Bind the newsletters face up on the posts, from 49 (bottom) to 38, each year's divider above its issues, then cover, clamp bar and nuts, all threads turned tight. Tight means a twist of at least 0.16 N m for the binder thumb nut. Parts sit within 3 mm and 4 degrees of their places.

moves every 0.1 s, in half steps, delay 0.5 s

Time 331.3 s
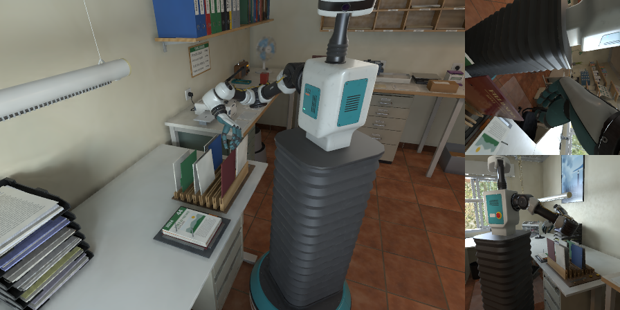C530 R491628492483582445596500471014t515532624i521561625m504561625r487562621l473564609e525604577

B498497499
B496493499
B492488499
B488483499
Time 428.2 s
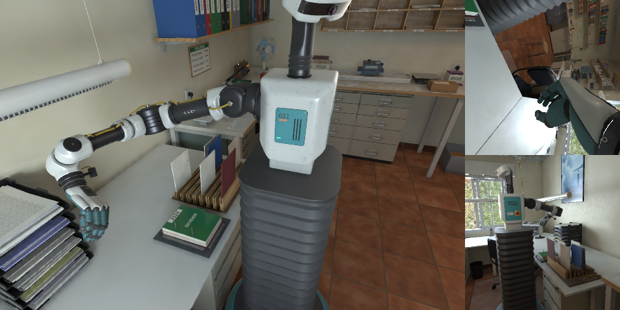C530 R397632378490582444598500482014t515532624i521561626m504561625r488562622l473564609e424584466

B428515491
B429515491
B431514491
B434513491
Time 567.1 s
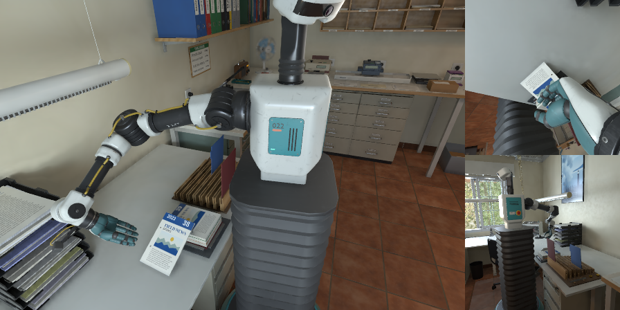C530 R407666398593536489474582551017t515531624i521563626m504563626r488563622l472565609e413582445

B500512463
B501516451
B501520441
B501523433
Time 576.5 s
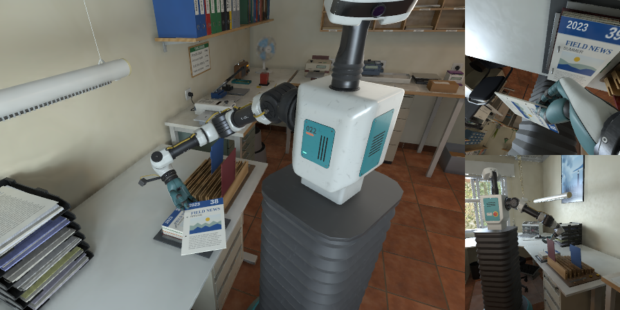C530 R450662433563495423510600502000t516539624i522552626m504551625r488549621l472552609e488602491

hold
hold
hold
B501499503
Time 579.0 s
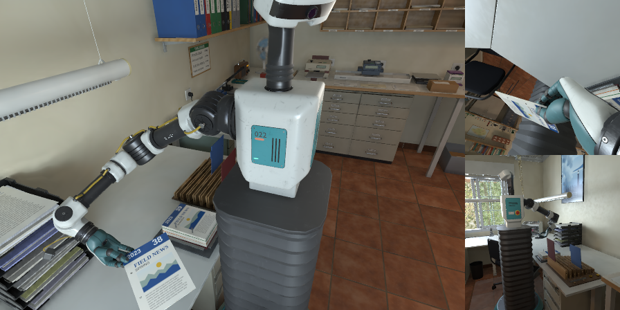C530 R412662376593495465507599507000t516539624i521553626m504552625r488550621l474552607e416602446

hold
hold
hold
R501490502504496502500
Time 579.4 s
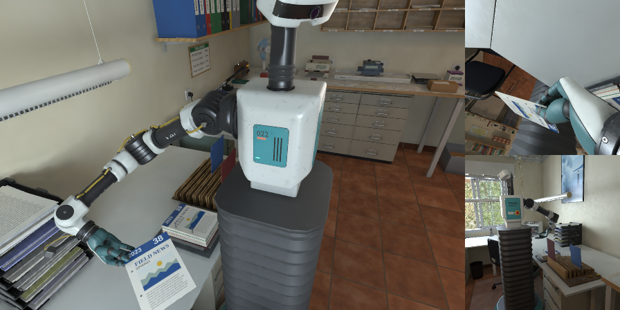C530 R412662376593495464507600507000t516539624i521553626m504552625r488550621l474552607e417602446

R499484503508492509500
R496472505515486517500
R492462507521480525500
R490450511527474533500
R491446512528472539500
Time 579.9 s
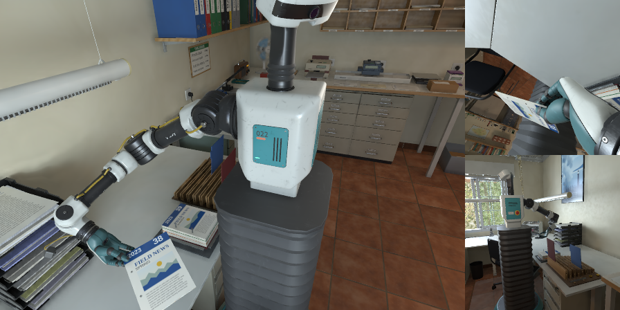C530 R412662376593495464507600507000t516539624i521553626m504552625r488550621l474552607e417602446

R492456518525472539500
R497472527520472530500
R501500546511472514500
R507524563503474498500
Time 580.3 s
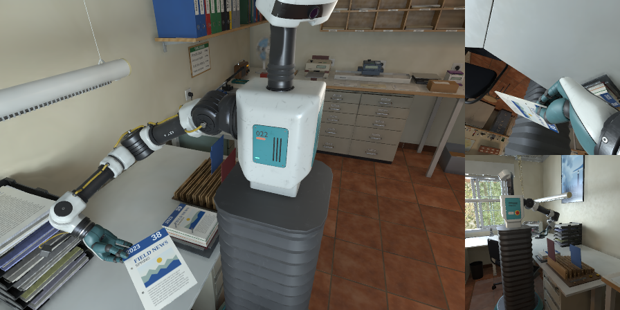C530 R411659378596508473496599516000t516539624i521553626m504552625r488550621l474552607e414597446

R512548583496476481500
R517562599490478471500
R521566611486480469500
R523562614484482470500
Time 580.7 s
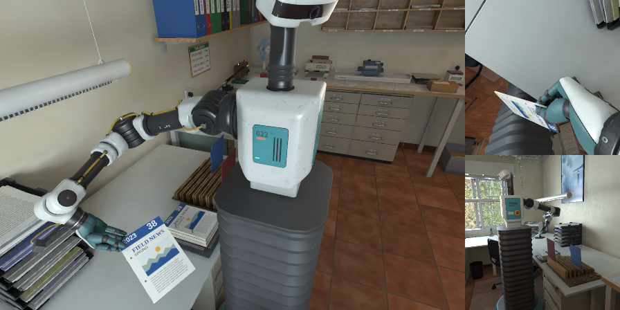C530 R409652382594535494468590529000t516539624i521553626m504552625r488550621l474552607e409585447

R526552615484484472500
R528548618482486473500
R527540621482488478500
R528534618483490480500
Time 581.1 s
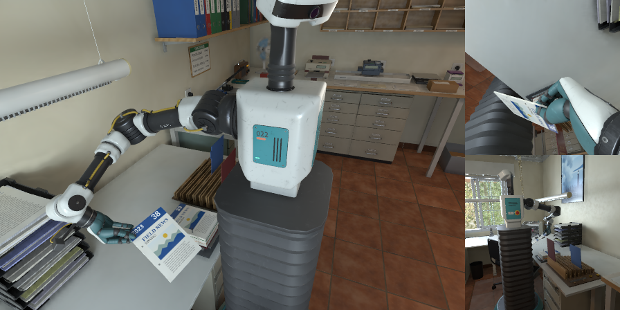C530 R411660398596527510471593522000t516539624i521553626m504552625r488550621l474552607e410584450

R524528604486492485500
R521524583488494488500
R515520556490496492500
R511516531
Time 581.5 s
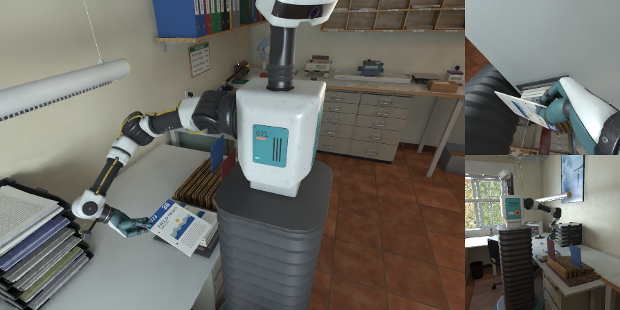C530 R416671421598510518489599509000t516539624i521553626m504552625r488550621l474552607e415589456

R507512512
R505508501
hold
hold
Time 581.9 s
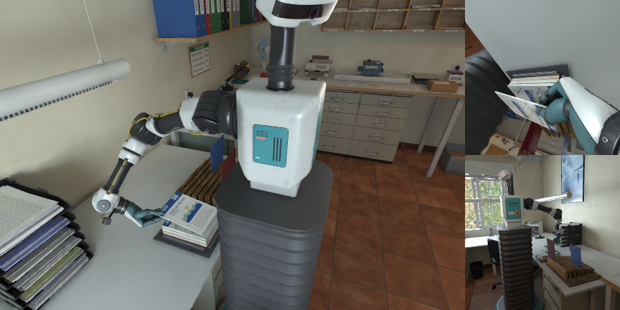C530 R420678442597501523500600498000t516539624i521553626m504552625r488549621l474552607e419592461

hold
hold
hold
hold
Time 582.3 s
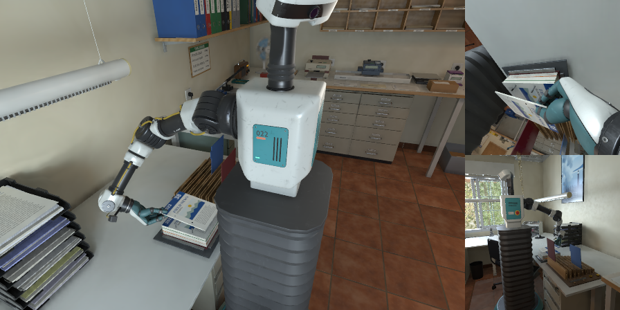C530 R422681447597499524502600496000t516539624i521553626m504552625r488549621l474552607e422596462

hold
R501494497
R500494496
hold
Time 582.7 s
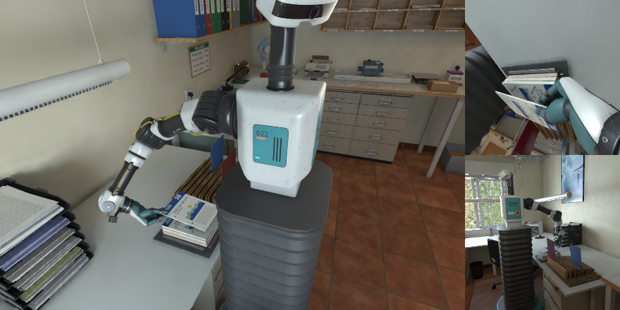C530 R422681447597499524502600496000t516539624i521553626m504552625r488549621l474552607e422596462

hold
hold
R503498498
R501502497
R500506496
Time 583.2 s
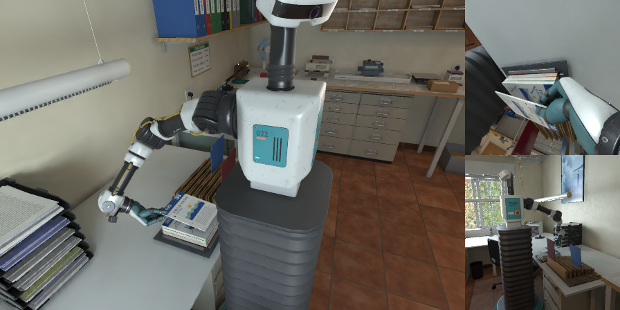C530 R421681447597499524502600496000t516539624i521553626m504552625r488549621l474552607e422596462

R499508494499500498500
R501510495
R502512496
R502512496
R502512496500502504500
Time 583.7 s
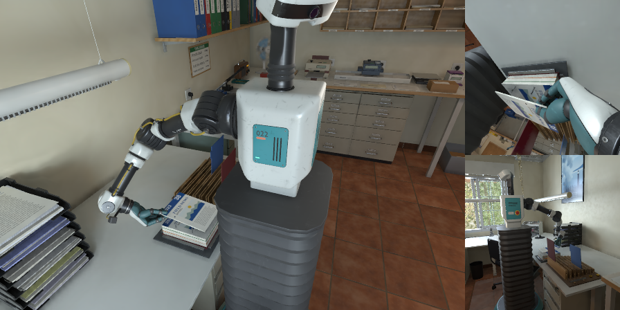C530 R421682446597500524501600496000t516539624i521553626m504552625r488549621l474552607e423597462

R502512499501500509500
R500510500498500513500
R500508500497498518500
R500506500496498521500
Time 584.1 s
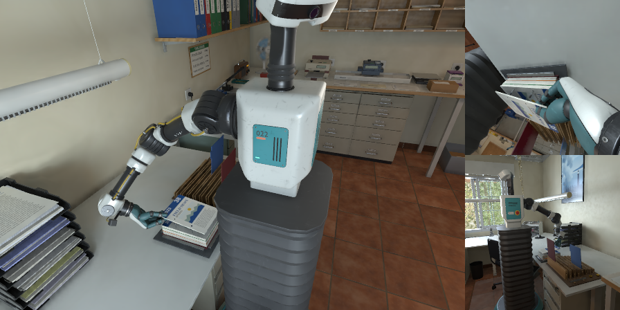C530 R421685446597499523502600495000t516539624i521553626m504552625r488549621l474552607e425602460

R499504498494498522500
R501504497494498522500
R501502497493498520500
R502502496493500516500
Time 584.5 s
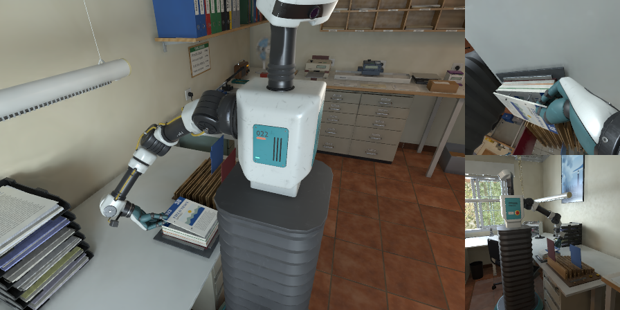C530 R421688446597505523496600494000t516539624i521552626m504551625r488549621l474552607e425603461

R504500495494500510500
R504500495497500506500
hold
hold
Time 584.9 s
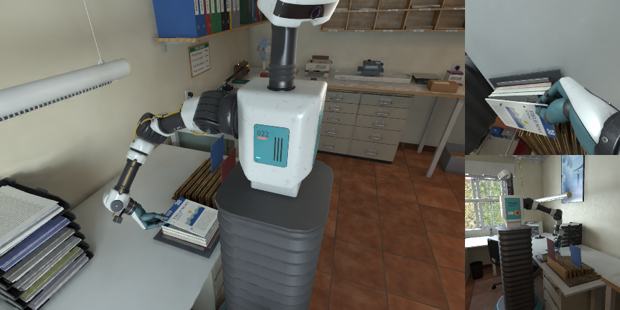C530 R421690446595521525481598491000t516539624i521552626m504550625r488550622l474552607e422593464

hold
R502500496t501519492i499488495m500498498r500498499
R501500497t501500500i500499500m500500499r500499500
R495502499t500498500i500502500m500502500r500502500l500502500
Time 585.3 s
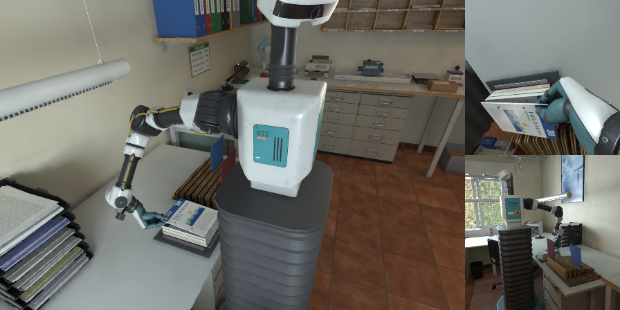C530 R421690446593528524475596488000t516539624i521552626m504551625r488551622l474552607e418585464

R488502503t500497499i500508501m500505500r500504500l500505500
R476502507t500495499i500512500m500513501r501508500l499508501
R465500511t499496499i500511500m500515501r500508499l499507502
R461492509498498501500t499498500i500508499m500512501r500507500l499505502
R464482502496494500500t500501500i500503499m500503500l499503501
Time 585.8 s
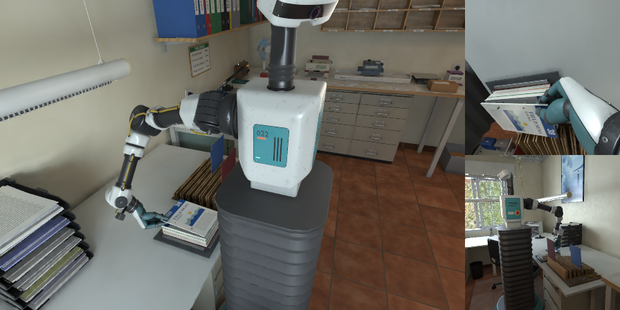C530 R420690446593528524474596488000t515537624i522551626m504550625r487551622l474552607e418585464

R477472481487484498500m500498500
R488468456479474496500t500502500m500497500l499502500
R501468427471462494500i500499500l500501500
R513470409464456494500
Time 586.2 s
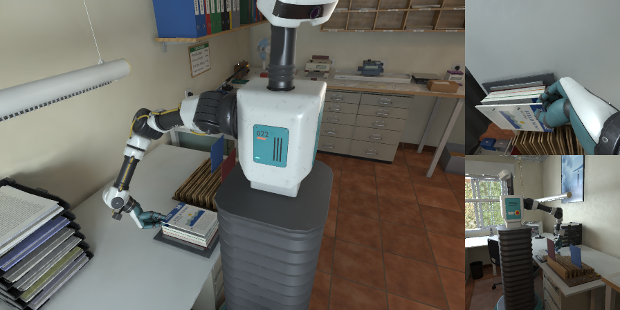C530 R416691447593528524475596488014t516531624i521559626m504561625r488558622l474560608e420589464

R522470399459450494500
R523468398458446495500
R522464399457444498500
R523462401458446499500
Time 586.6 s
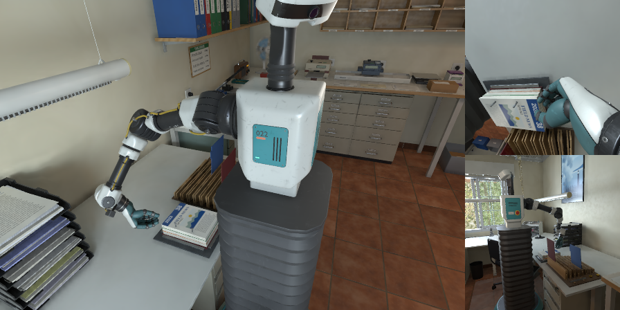C530 R410687445591529531477595478015t515532624i521562625m504562625r488562622l473563609e418588461

R523458405458444499500
R522454408459444501500
R522450411458444504500
R521448413459444506500
